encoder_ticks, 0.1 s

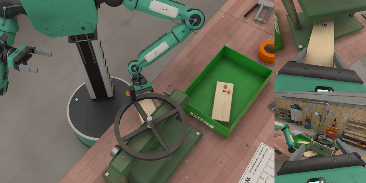R joints 38 23 -12 137 -104 68 -21, 459 -56 512, 34 94 -7, 88 -29 36, 110. L joints 33 68 -81 129 -5 -69 -82, 454 333 52, 70 14 -70, 21 -98 1, 90. Torso joints 859. Camera 1297 342 1530, -53 -2 -84, 9 99 -8
2476,2315,1914,3611,868,2818,1806,110,2418,2824,1125,3514,1992,1268,1114,90,859

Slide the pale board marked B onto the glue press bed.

2475,2315,1914,3612,869,2818,1806,110,2458,2732,1164,3444,2058,1180,1119,80,859
